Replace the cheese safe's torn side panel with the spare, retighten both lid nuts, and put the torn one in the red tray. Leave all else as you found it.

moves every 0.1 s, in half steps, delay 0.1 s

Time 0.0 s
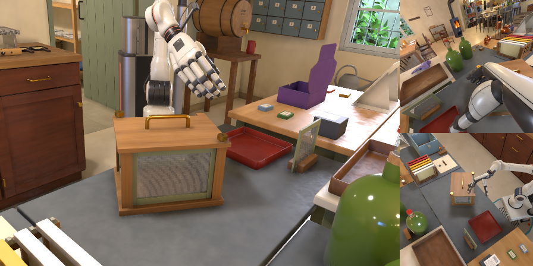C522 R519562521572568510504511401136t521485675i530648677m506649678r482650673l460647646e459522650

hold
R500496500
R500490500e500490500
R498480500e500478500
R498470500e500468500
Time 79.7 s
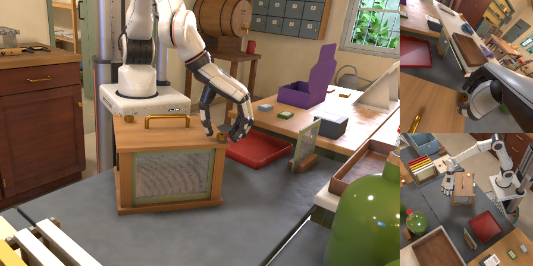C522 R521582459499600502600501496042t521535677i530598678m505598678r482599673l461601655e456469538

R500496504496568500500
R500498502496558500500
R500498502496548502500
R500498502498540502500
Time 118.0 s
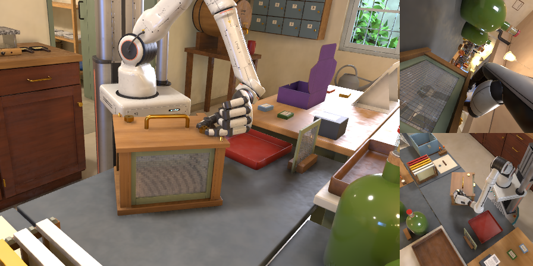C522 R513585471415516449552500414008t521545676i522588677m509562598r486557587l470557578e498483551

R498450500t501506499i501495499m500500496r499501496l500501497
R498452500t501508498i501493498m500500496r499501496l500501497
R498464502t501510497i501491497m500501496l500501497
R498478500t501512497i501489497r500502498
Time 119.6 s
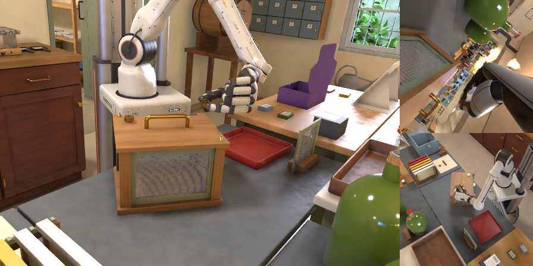C522 R513566472413504451549519415009t521545676i522588677m510564589r485561580l469560572e488475555

R489472513525502542500
R487472515527500542500
R485476517529500542500
R483478519529500542500
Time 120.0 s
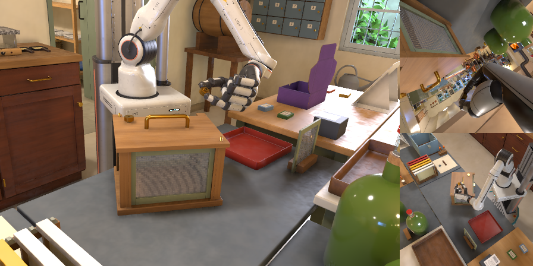C522 R511558474415484451536550421009t521545676i522588677m510564589r485561580l469560572e488475555

R481480521529498542500
R480480523529496542500
R480484525529496540500
R478488525529498540500
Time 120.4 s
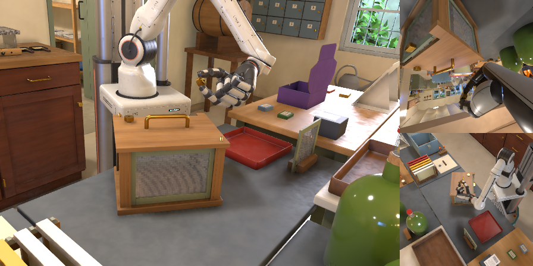C522 R508553478424469443517575436009t521545676i522588677m510564589r485561580l469560572e486473557

R476490525529498540500
R478492525529496540500
R478496525529494540500
R476498525528496538500
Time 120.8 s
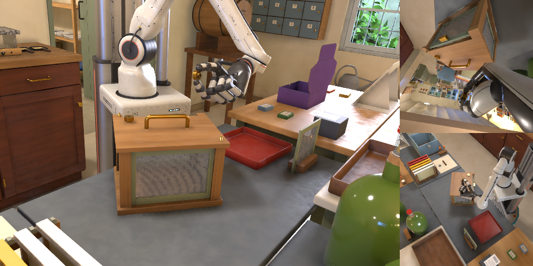C522 R504551483438460433492589455009t521545676i522588677m510564589r485561580l469560572e483471560

R476500525527496540500
R478502525529496540500
R479506523529496540500
R479508523529496540500
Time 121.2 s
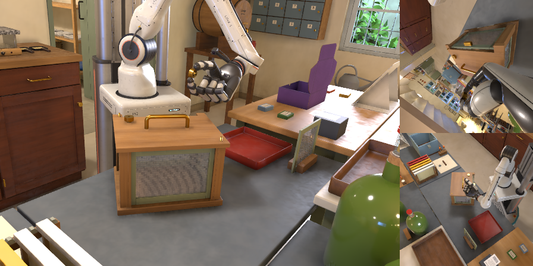C522 R501551488454459421466590473009t520545676i522588677m510564589r485561580l469560572e482470562

R479510521529496540500
R481510519529496540500
R483512517529496540500
R485516517529496540500
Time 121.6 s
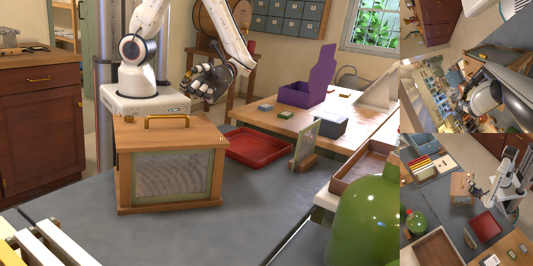C522 R498554492470466411439579491009t520545676i522588677m510564589r485561580l469560572e481470564

R485516515529498540500
R487516513529500540500
R487518511532500538500
R489520509532500536500
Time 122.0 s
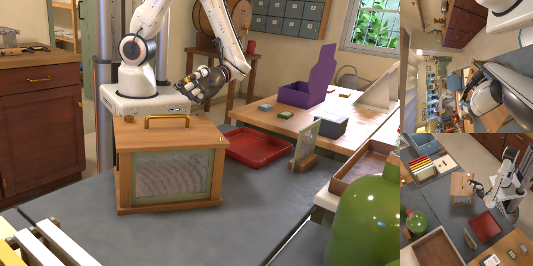C522 R496558495481480404417556504009t520545676i522588677m510564589r485561580l469560572e483471564

R492520507532502536500
R494522506534502536500
R494524506532502536500
R494528504528502534500
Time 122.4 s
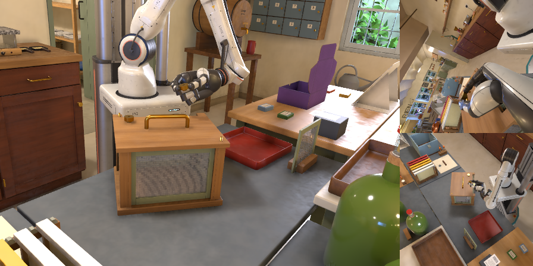C522 R494564497484500401405528515009t520545676i522588677m510564589r485561580l469560572e486472564

R496532502520502529500
R496534502513502523500
R496530502505500512500
R496522502502500504500
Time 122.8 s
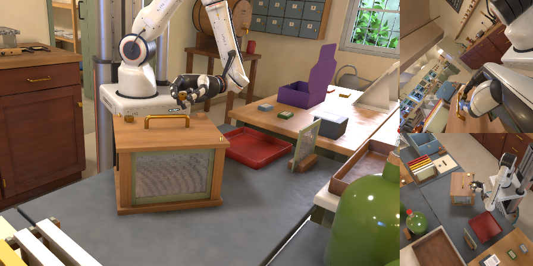C522 R494572498481512402402502519009t520545676i522588677m510564589r485561580l469560572e494477563

R496514500
hold
Rt502513497i502487497m499500499
Rt502508498i501492498
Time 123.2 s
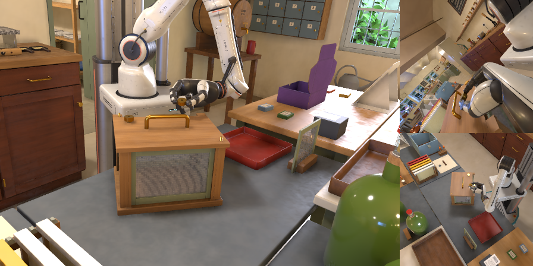C522 R493576498481512402402500519009t520545676i522588677m510564589r485561580l469560572e497480562

Rt502506499i501494499
R498502500
R498510496
R499520492
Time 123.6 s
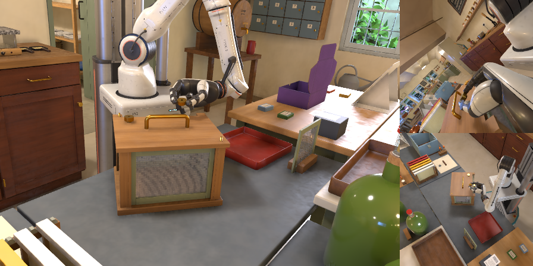C522 R493576498481512403402500519010t521545676i522589678m509564589r485561580l469560572e497480562

R499528490
R499530490t501508498i501492498
R496526494t501510497i501491497
R496522498t501511497i501489497
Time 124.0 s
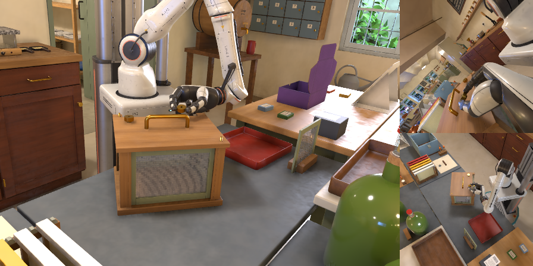C522 R494581496481512403402500519010t521545676i522589678m509564589r485561580l469560572e502484560

R498518500t502513496i502487496
R498514500t501515496i502486496
R498510500t501513497i502488497
R498506500t501507498i501493498
